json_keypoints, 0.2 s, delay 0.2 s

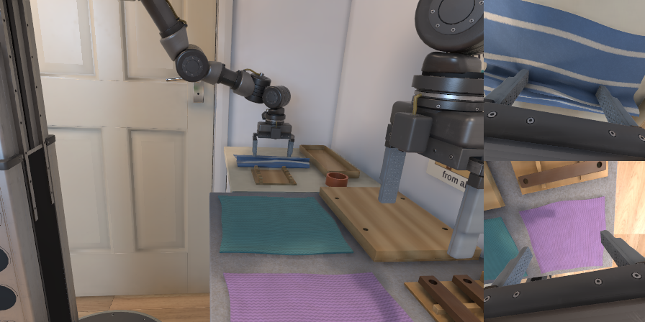R 519 -401 180, 0 0 -100, 0 -100 0, 110. L 537 326 22, 0 0 -100, 100 -9 0, 108. Base. Camera 267 -686 335, 15 94 -30, 99 -15 5
{"right": {"points": [519.2, -401.5, 300.0, 519.1, -336.5, 180.0, 519.1, -466.5, 180.0]}, "left": {"points": [536.7, 326.3, 142.1, 600.7, 320.8, 22.0, 472.7, 331.9, 22.1]}, "base": [0.0, 0.0, 0.000]}

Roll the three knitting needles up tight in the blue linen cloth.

{"right": {"points": [519.3, -401.6, 299.7, 519.3, -336.6, 179.7, 519.3, -466.6, 179.7]}, "left": {"points": [535.8, 309.9, 146.7, 599.7, 304.3, 26.7, 471.7, 315.5, 26.8]}, "base": [-0.1, 0.0, 0.000]}
